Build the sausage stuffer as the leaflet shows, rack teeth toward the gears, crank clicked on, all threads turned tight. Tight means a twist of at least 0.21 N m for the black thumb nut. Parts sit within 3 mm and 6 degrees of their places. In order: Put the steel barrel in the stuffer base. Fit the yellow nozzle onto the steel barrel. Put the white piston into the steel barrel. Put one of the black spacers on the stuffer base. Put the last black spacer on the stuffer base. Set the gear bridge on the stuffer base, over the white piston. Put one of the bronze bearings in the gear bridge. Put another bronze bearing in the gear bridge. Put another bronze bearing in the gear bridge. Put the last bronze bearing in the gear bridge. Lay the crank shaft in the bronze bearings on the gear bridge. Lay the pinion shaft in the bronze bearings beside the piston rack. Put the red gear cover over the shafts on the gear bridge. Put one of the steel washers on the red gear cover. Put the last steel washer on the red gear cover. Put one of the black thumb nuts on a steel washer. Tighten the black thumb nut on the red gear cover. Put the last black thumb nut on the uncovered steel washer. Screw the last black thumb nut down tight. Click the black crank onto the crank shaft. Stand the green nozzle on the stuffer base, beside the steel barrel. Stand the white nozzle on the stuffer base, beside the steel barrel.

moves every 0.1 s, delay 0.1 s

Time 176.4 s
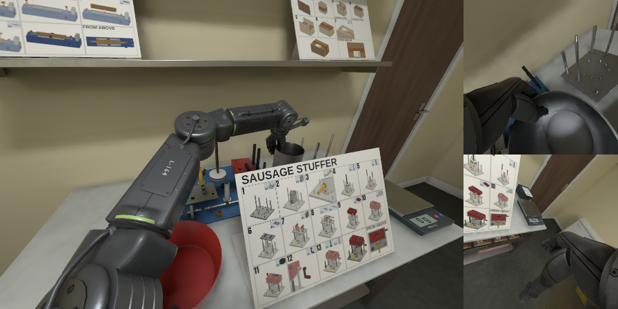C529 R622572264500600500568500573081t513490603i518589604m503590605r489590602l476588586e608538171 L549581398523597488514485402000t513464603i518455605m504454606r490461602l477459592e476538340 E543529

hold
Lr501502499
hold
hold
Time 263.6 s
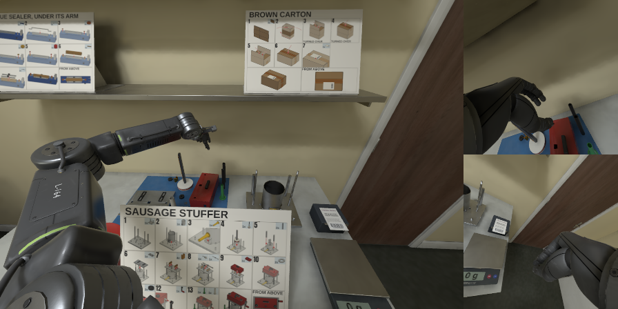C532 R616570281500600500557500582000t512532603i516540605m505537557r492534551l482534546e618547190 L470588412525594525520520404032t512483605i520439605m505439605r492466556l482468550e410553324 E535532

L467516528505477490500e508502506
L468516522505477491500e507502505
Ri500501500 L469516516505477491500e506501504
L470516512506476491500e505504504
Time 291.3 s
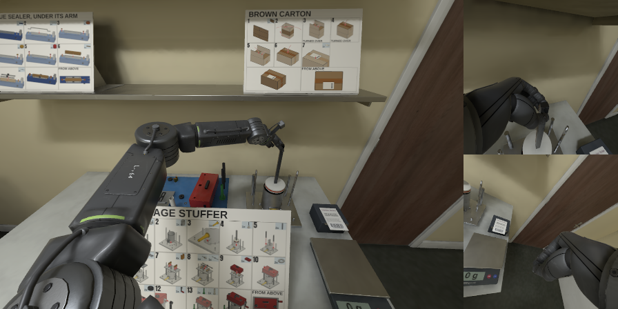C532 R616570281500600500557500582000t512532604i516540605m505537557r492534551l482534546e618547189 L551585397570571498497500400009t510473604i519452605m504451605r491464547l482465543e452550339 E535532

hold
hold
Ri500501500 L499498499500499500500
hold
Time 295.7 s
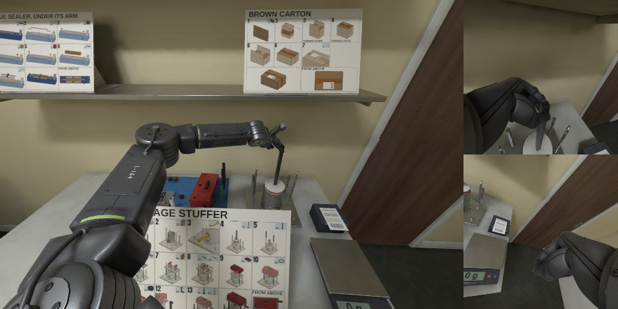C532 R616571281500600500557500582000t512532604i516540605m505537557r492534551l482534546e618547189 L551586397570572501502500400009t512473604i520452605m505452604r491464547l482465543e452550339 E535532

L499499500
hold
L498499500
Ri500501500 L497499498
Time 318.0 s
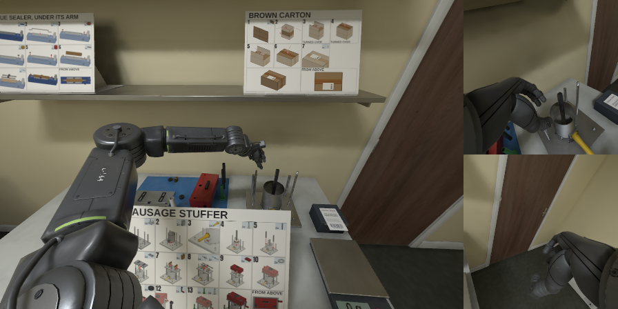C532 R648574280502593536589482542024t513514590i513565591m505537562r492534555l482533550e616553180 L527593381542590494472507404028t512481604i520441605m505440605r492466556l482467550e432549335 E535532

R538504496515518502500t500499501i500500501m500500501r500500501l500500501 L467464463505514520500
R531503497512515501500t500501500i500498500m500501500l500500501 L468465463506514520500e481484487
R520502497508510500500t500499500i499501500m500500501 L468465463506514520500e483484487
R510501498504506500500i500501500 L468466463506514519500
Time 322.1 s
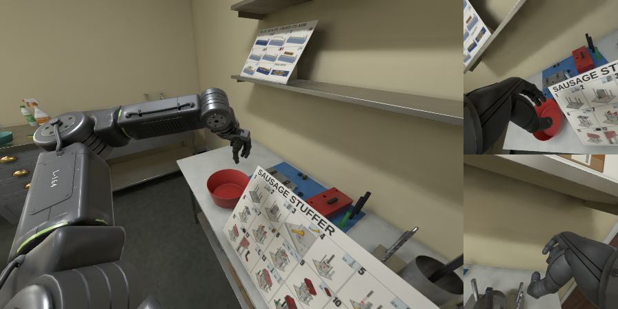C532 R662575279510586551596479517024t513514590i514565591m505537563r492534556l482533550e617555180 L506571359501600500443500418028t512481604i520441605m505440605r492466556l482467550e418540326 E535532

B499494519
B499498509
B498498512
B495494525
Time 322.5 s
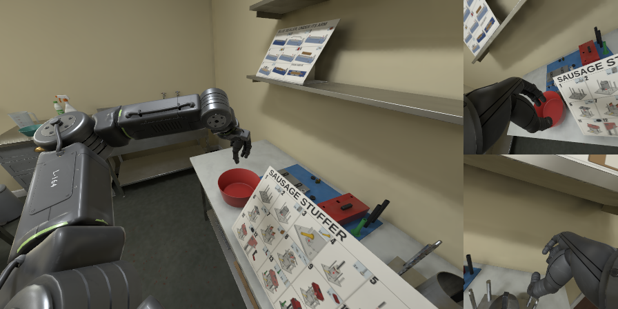C532 R662575279510586551596479517024t513514590i514565591m505537563r492534556l482533550e616555180 L506571359500600500443500418028t512481604i520441605m505440605r492466556l482467550e417540326 E535532

B492490540
B489488552
B488486562
B487483569
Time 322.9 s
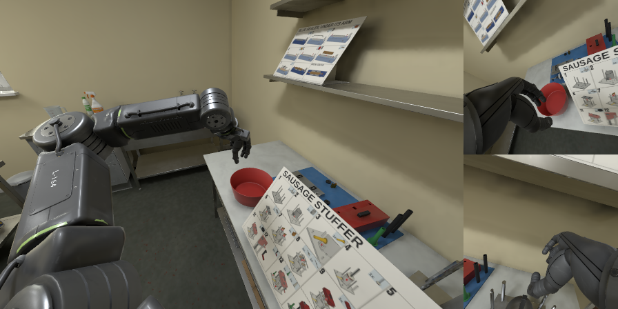C532 R662575279510586551596479517024t513514590i514565591m505537563r492534556l482533550e616555179 L505571358500600500443500418028t512481604i520441605m505440605r492466556l482467550e417540326 E535532

B486482574
B486483574
B486483571
B487484566
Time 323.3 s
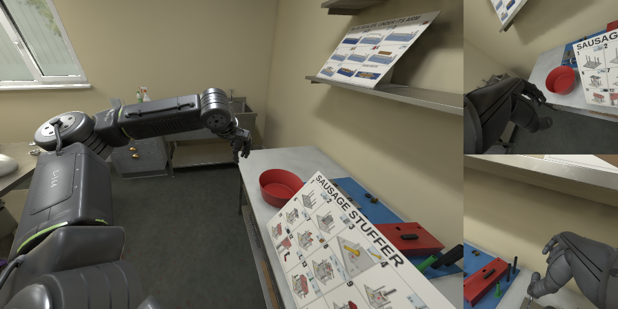C532 R662575279510586551596479517024t513514590i514565591m505537563r492534556l482533550e617555179 L506571358500600500443500418028t512481604i520441605m505440605r492466556l482467550e418540326 E535532

B489487558
B491490547
B493492533
B496495519
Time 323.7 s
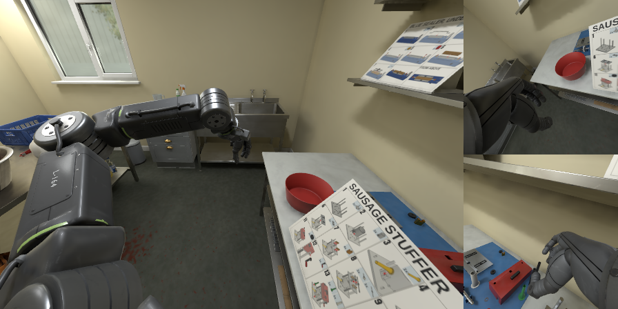C532 R662575279510586551596479517024t513514590i514565591m505537563r492534556l482533550e617555180 L506571359501600500443501418028t512481604i520441605m505440605r492466556l482467550e418540327 E535532

hold
hold
hold
hold
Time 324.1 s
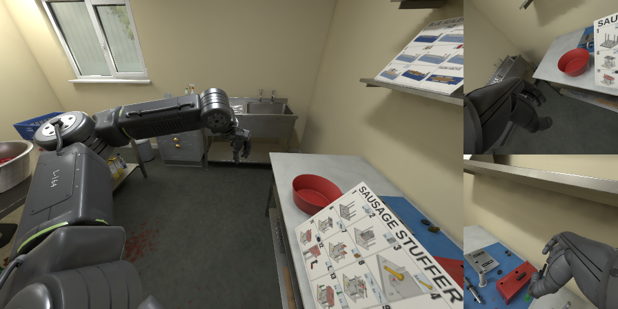C532 R662575279510586551596479517024t513514590i514565591m505537563r492534556l482533550e617555180 L506571359500600500443500418028t512481604i520441605m505440605r492466556l482467550e418540327 E535532

hold
hold
hold
hold
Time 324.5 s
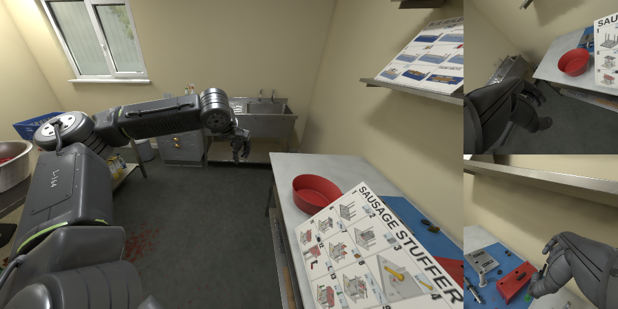C532 R662575279510586551596479517024t513514590i514565591m505537563r492534556l482533550e617555179 L506571358500600500443500418028t512481604i520441605m505440605r492466556l482467550e418540326 E535532

hold
R499500499 L499500499
R499503499e500504501 L499503499e501504500
R499508499e500509501 L499508499e502509501
R499514499e500516501 L499515499e501516501
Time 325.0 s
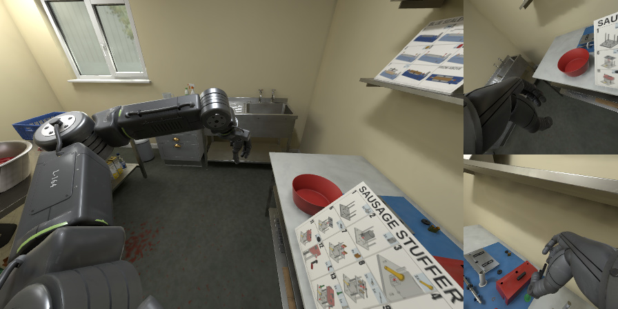C532 R662575279510586551596479517024t513514590i514565591m505537563r492534556l482533550e617554179 L506571358500600500443500418028t512481604i520441605m505440605r492466556l482467550e418539326 E535532

R499520499e501521501 L499521499e501521501
R499527499e500525501 L499527499e500525500
R499532499e500528501 L499532499e500529500
R499534499e500530501 L499534499e500531501
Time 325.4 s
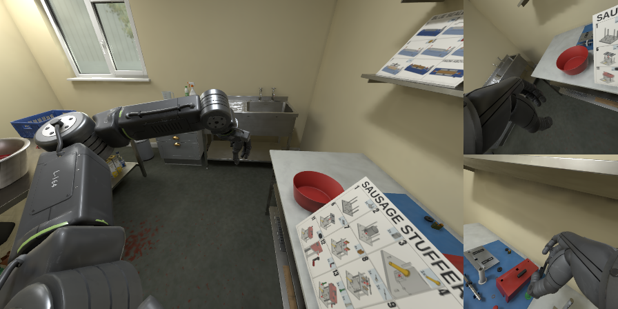C532 R662576279510586551596479517024t513514590i514565591m505537563r492534556l482533550e617554179 L506572358501600500443500418028t512481604i520441605m505440605r492466556l482467550e418539326 E535532

R499529499e500529501 L499530499e501529501
R499527499e500528501 L499528499e501528501
R499526499e500527501 L499527499e501527500
R499528499e500528501 L499527499e501528500
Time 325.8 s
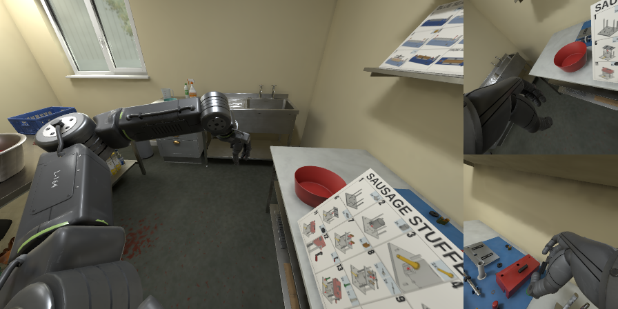C532 R662577279510586551596479517024t513514590i514565591m505537563r492534556l482533550e617554179 L506573358501600500443500418028t512481604i520441605m505440605r492466556l482467550e417539326 E535532

R499528500e501529502 L499528499e501529500
R499528500e501530502 L499529500e501530501
R499527500e501529501 L499528500e501528501
R499526499e500526501 L499526500e501526500
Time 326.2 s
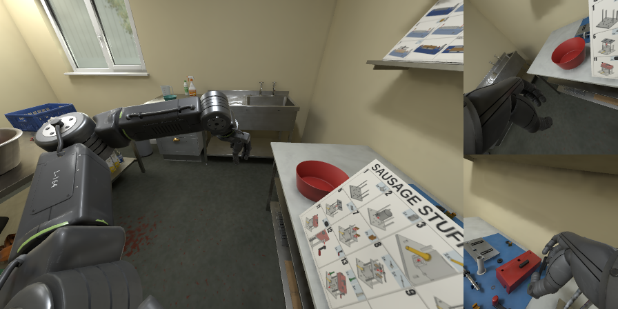C532 R662576279510586551596479517024t513514590i514565591m505537563r492534556l482533550e617554179 L506573358500600500443500418028t512481604i520441605m505440605r492466556l482467550e418539326 E535532

R499527499e500527501 L499526499e501527500
R499527499e500528501 L499527499e501528500
R499530499e500530501 L499530499e501530500
R499529499e500531501 L499530499e501530501
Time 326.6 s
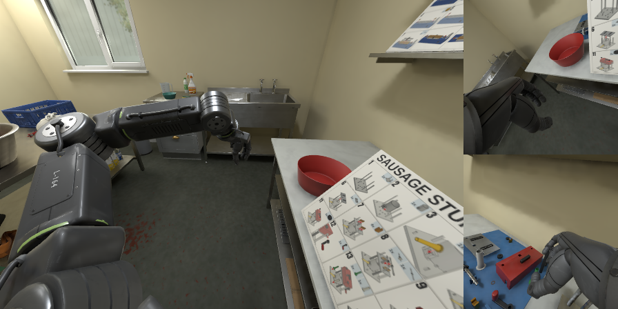C532 R662576279510586551596479517024t513514590i514565591m505537563r492534556l482533550e617554179 L506573359500600500443500418028t512481604i520441605m505440605r492466556l482467550e418539326 E535532

R499527499e500529501 L499528499e501528501
R499525499e500527501 L499526499e501526500
R499527499e500527501 L499527499e501527500
R499528499e500529501 L499528499e501529500
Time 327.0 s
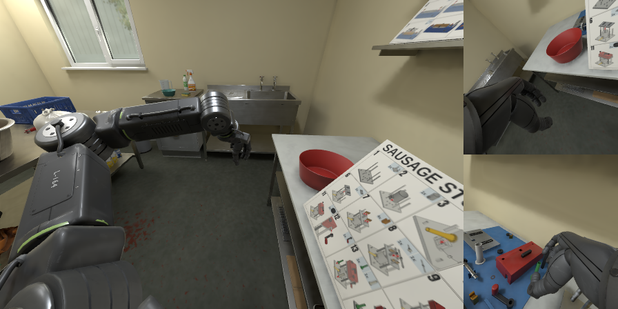C532 R662576279510586551596479517024t513514590i514565591m505537563r492534556l482533550e617554179 L506573358500600500443500418028t512481604i520441605m505440605r492466556l482467550e418539326 E535532

R499529500e500530501 L499529499e501530501
R499527500e500528501 L499527500e501528501
R499525500e500526501 L499525500e501526501
R499521499e500524501 L499521499e501524500
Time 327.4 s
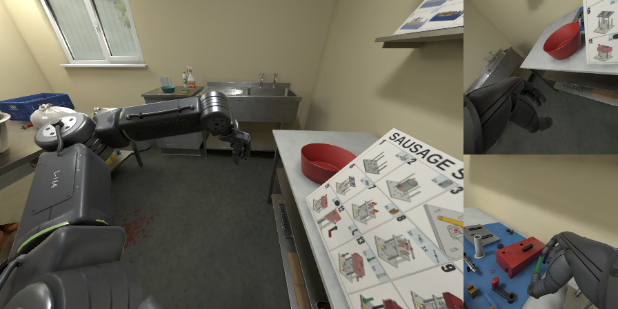C532 R662577279510586551596479517024t513514590i514565591m505537563r492534556l482533550e617554179 L506573359500600500443500418028t512481604i520441605m505440605r492466556l482467550e418539326 E535532

R499515499e500521502 L499516499e502520500
R499509499
hold
hold
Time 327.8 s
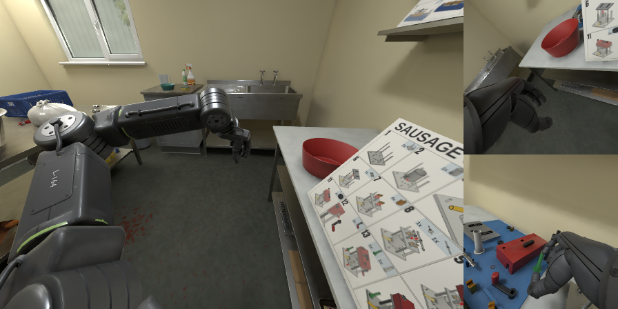C532 R662575279510586551596479517024t513514590i514565591m505537563r492534556l482533550e617555179 L506571358500600500443500418028t512481604i520441605m505440605r492466556l482467550e418539326 E535532

hold
E497500
E480498
E451494
E416490
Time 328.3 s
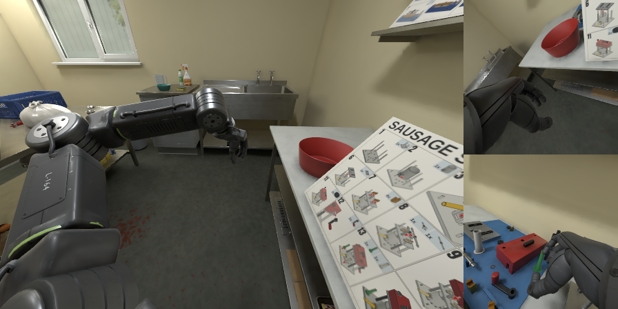C532 R660575286508586551595479521024t513514590i514565591m505537563r492534556l482533550e619555184 L500571359500600500446500416028t512481604i520441605m505440605r492466556l482467550e414540323 E532532

E386486
E365483
E356482
E361483
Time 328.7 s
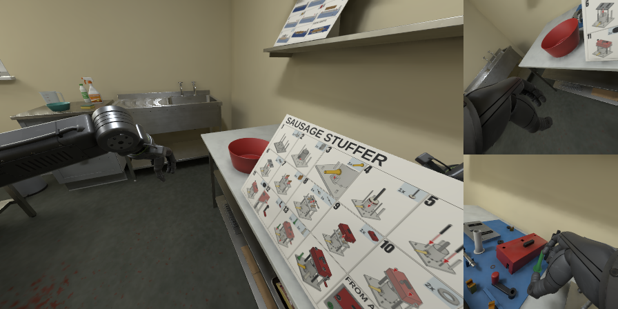C529 R615576354483586549575479563024t513514590i514565591m505537563r492534556l482533550e626556245 L441572345500600500491500400028t512481604i520441605m505440605r492466556l482467550e380541273 E505528

L500500499 E378485
E406488
E442493
hold
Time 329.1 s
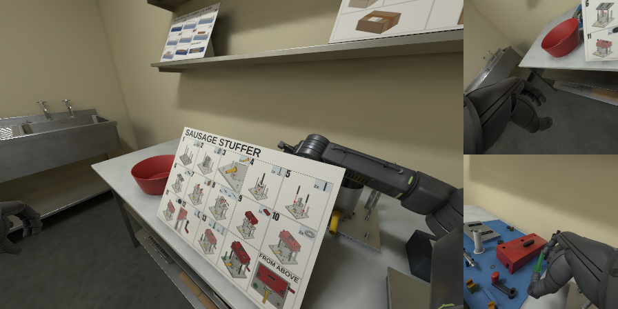C525 R540577395462586535535479591024t513514590i514565591m505537563r492534556l482533550e602557305 L392574302500600500541500409028t512481604i520441605m505440605r492466556l482467550e374542210 E476525

hold
hold
hold
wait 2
R505500507501504503500
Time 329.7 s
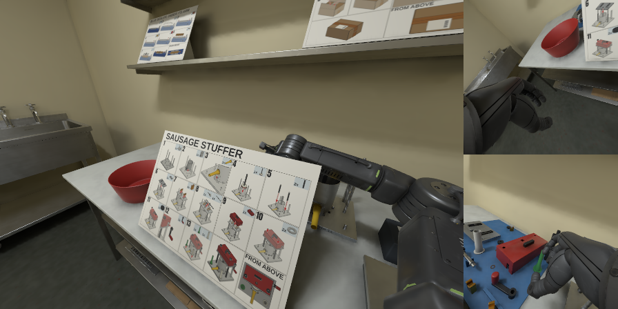C525 R530578397460586532529479593024t513514590i514565591m505537563r492534556l482533550e597558311 L387574296500600500546500411028t512481604i520441605m505440605r492466556l482467550e375542203 E472524

R510501515502508506500
R515503525503513510500
R519504532504516513500
R521505536505519514500
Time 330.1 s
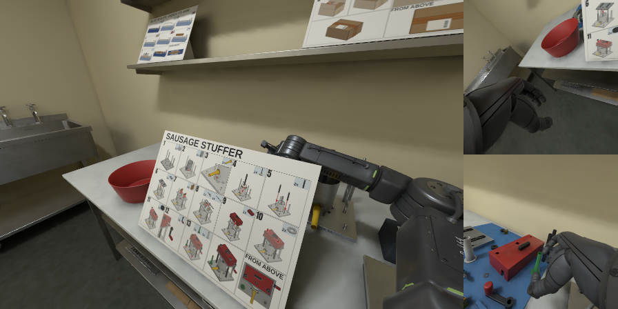C525 R533578403457582538539480590024t513514590i514565591m505537563r492534556l482533550e597558312 L387574296500600501546500411028t512481604i520441605m505440605r492466556l482467550e375542203 E472524

R523504538505520515500
R523504539505521515500
R523504539506521515500
R523504539506521515500
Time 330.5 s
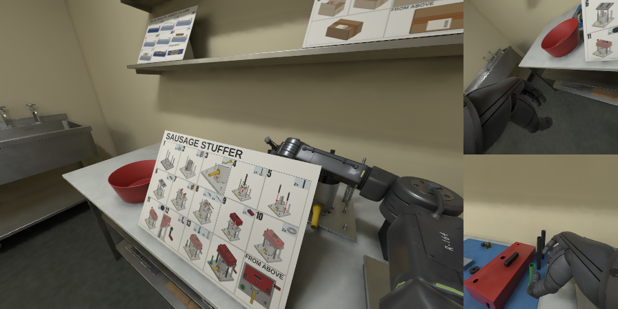C525 R540579416453572551561484578024t513514590i513565591m505537563r492534556l482533550e594559315 L387574296500600501546500411028t512481604i520441605m505440605r492466556l482467550e375542203 E472524

R522505539506520515500
R522505539505520515500
R522505538505520515500e472503519
R519504534505519514500e472502517
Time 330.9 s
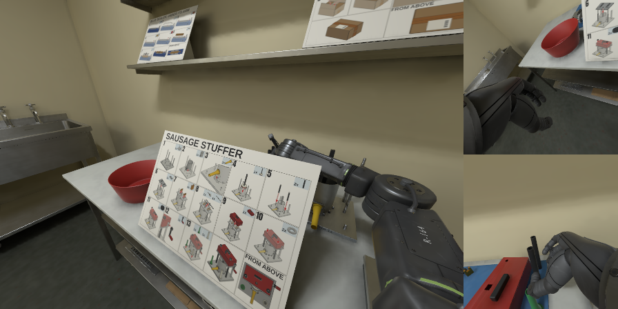C525 R547581429455562565578492562024t513514590i513565591m505537563r492534556l482533550e587561320 L387574295500600501546500411028t512481604i520441605m505440605r492466556l482467550e375542203 E472524

R516502527504516511500
R510500517503511507500
hold
hold
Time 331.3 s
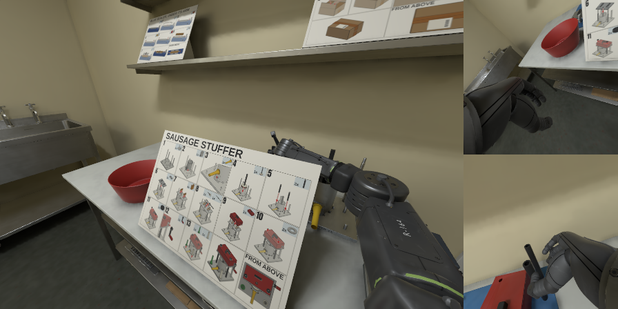C525 R552582438459554574587500548024t513514590i513565591m505537563r492534556l482533550e580561325 L387574295500600500546500411028t512481604i520441605m505440605r492466556l482467550e375542202 E472524

hold
hold
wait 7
R497504505
R493508511
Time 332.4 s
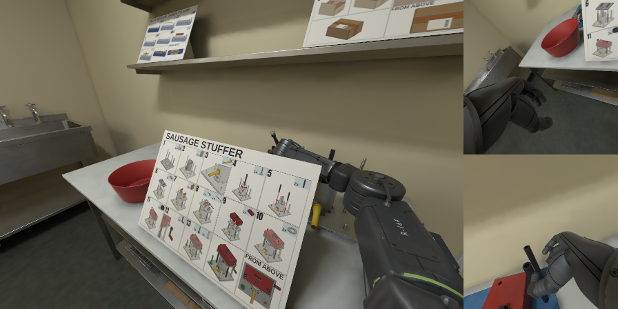C525 R553582439460553575588500547024t513514590i513565591m505537563r492534556l482533550e579561325 L387574295500600500546500411028t512481604i520441605m505440605r492466556l482467550e375542203 E472524

R489513517501499500500
R488515520
R489513518
R491510514
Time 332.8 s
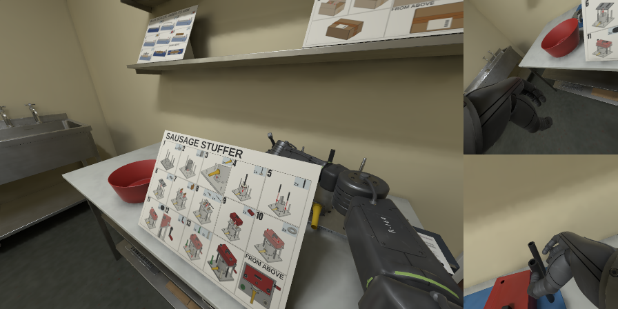C525 R550585444459553574588500548024t513514590i514565591m505537563r492534556l482533550e572563328 L387574295500600500546500411028t512481604i520441605m505440605r492466556l482467550e375542203 E472524

R495505508
hold
hold
hold
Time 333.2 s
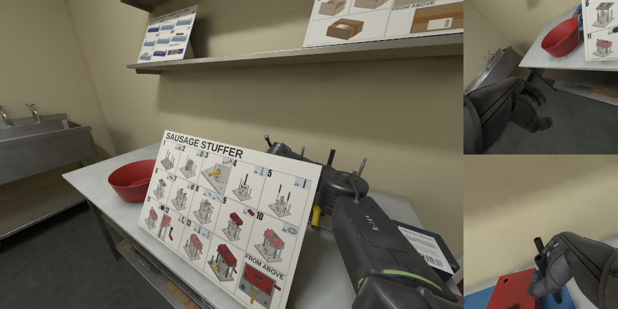C525 R548588447459553575588500548024t513514590i514565591m505537563r492534556l482533550e566564331 L388574295500600500546500411028t512481604i520441605m505440605r492466556l482467550e375542202 E472524

hold
Rt500502500i500497500
Rt501505500i501495500
R500499499
Ri501495500
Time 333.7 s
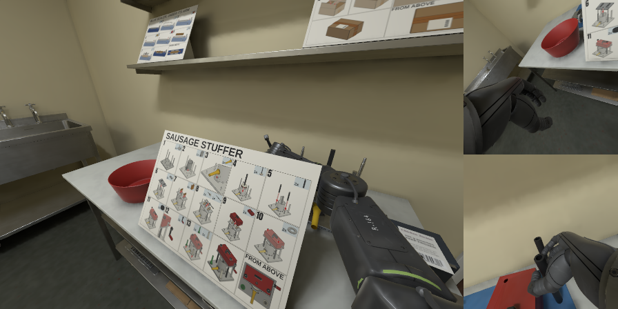C525 R548588448459553575588500548020t514517590i514561592m505537563r492534556l482533550e565564331 L388574295500600500546500411028t512481604i520441605m505440605r492466556l482467550e375542202 E472524

Ri500495500
Rt500501500i500495500
Rt500503500i500495500
Rt500504500i500495500
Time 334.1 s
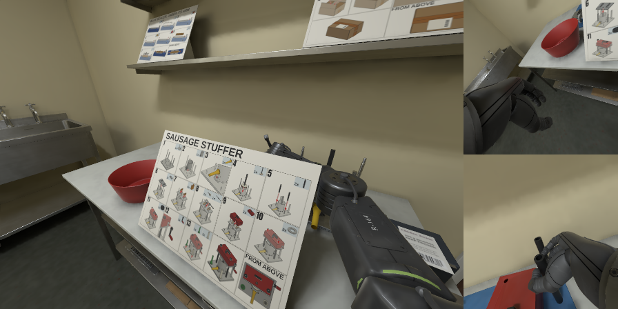C525 R548588448459553575588500548014t514519590i514555592m505537563r492534556l482533550e565564331 L388574295500600500546500411028t512481604i520441605m505440605r492466556l482467550e375542202 E472524

Rt501504500i501495500
Rt501504500i501495500
Rt500504500i500495500
Rt500499500i500499500
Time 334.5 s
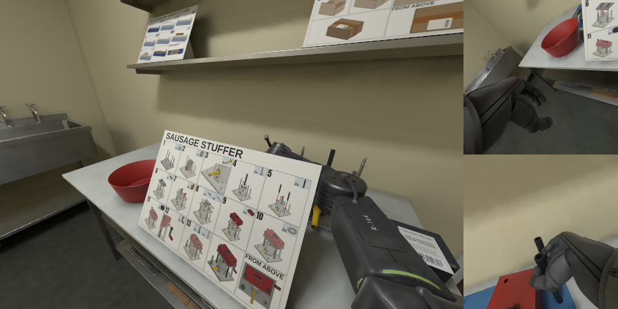C525 R548588448459553575588500548007t515524591i515550592m505536563r492534556l482533550e565564331 L388574295500600500546500411028t512481604i520441605m505440605r492466556l482467550e375542202 E472524

Rt501508496i502491495m500500498r500500499l500500499
Rt502518491i504484488m500500497r500500497l500500498
Rt503523486i505480483l501500498
Rt502521488i504482486m500500497l501500498
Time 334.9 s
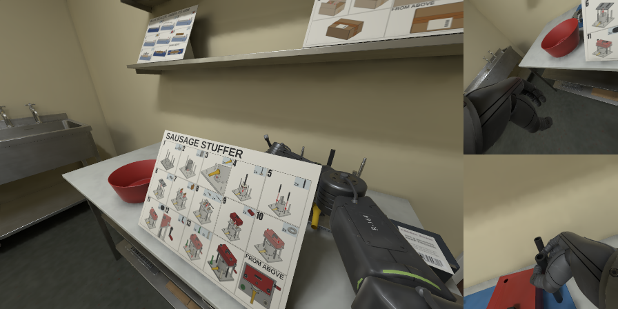C525 R548588448459553575588500548003t515526590i516547590m505537560r492534554l482533549e565564331 L387574295500600500546500411028t512481604i520441605m505440605r492466556l482467550e375542202 E472524

Rt502523486i504481487m500500498r500500498l501500498
Ri504482488m500500498r500500498
R500499498t502523485i504483488m500500498r500500498l500500498
Rt501523485r500500498l500500498
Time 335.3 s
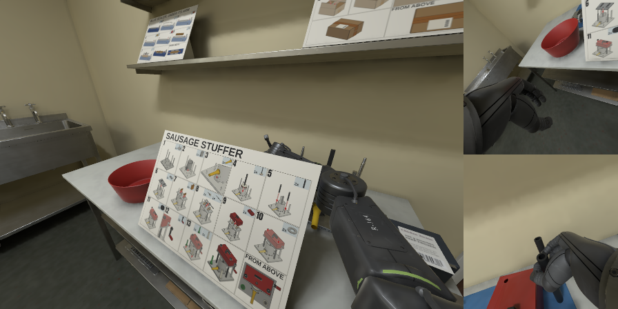C525 R548588448459553575588500548000t517529590i517542589m505538553r492534552l483533547e565564331 L388574295500600500546500411028t512481604i520441605m505440605r492466556l482467550e375542202 E472524

hold
R500494498t501524484i504482486r500500498l500500498
R500484498499501500500i504483486r500501498l500501498
R500475498t498513493i502491493
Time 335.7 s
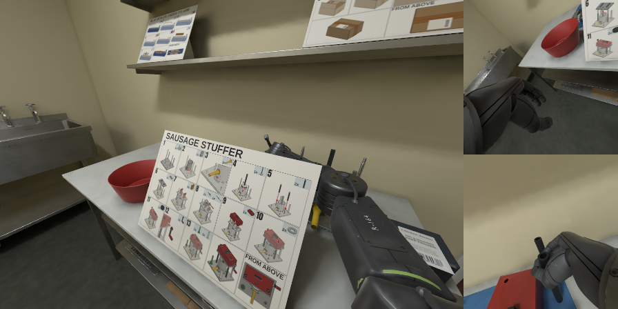C525 R548587448459553575588500548000t519535589i517539590m505538550r492534549l482533545e565564331 L388574295500600500546500411028t512481604i520441605m505440605r492466556l482467550e375542202 E472524

R500470497t496501500i500502500m500499505r499501500l500501501
R500473497t495500500i499503500m500498507r500500503l500500503
Rt496507496i501495496m500498508r500500504l500500504
Rt501521483i505482484m500499505r500500501l500500501
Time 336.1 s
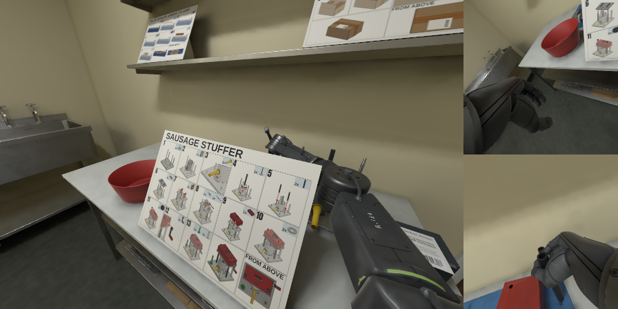C525 R548579447460553575588500547000t518534592i516542591m505537553r492534550l482534546e565561331 L388574295500600500546500411028t512481604i520441605m505440605r492466556l482467550e375542202 E472524

Rt501520485i504484486m500500503r500501499l500501499
Rt498507496i501495496
Rt496502498i500499498m501500505r500500501l501500500
Rt497503498i500498498m501499507r500499502l501499502
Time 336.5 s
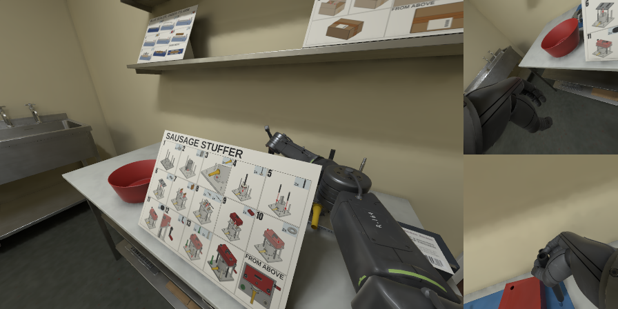C525 R547578447460553575588500547000t518535591i517541592m505537552r492535550l482534546e565560331 L388574295500600500546500411028t512481604i520441605m505440605r492466556l482467550e375542202 E472524

Rt497505496i501496496
Rt498511492i502491493m500500506
Rt498510493i501492494m500500505
Rm500500504r500500499l500500499
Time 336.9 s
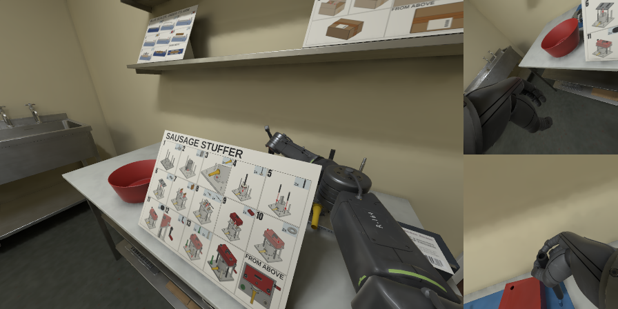C525 R547578447460553575588500547000t518534592i517542592m506537554r492534552l482533547e565560331 L388574295500600500546500411028t512481604i520441605m505440605r492466556l482467550e375542202 E472524

R500497498t498506495i500496496
R497488494t497504497i500498498m500500505r499500500l499500500
R494477488500499501500t498505496i501497497m500499506r500500501l500500501e510488496
R490462480500497501500t498507495i501495496
